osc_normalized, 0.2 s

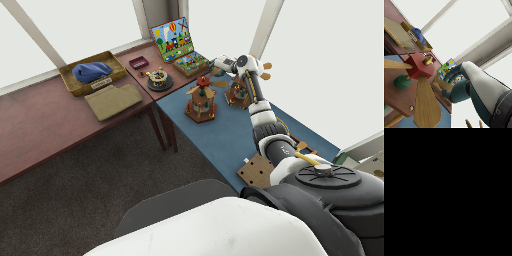R 665 -357 239, 55 10 -83, 67 53 51, 18, tips 15 30 124, 24 63 125, 6 65 125, -10 43 55, -22 42 51. Base. Camera 60 -28 732, 52 -18 -84, -32 -95 0

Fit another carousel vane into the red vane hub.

[-0.020, 0.035, 0.001, -0.009, -0.005, -0.005, 0.92, 0.000, 0.000, 0.000, 0.000, 0.000, 0.000, 0.000, 0.000, 0.000, 0.000, 0.000, 0.000, 0.000, 0.000, 0.000, 0.000, 0.000, 0.000]
